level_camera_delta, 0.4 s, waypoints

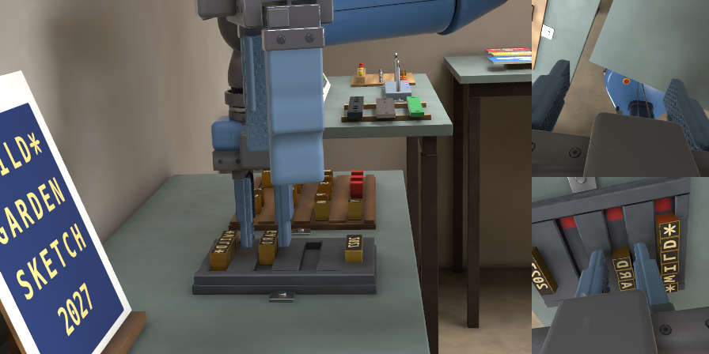R -12 259 887, 0 100 -1, -99 0 12, 28. L 5 97 521, 0 100 0, -14 0 99, 94. Base. Camera 1125, -1 22 98, 100 5 0

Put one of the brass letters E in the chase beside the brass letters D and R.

R501479567500499500500 L500500500
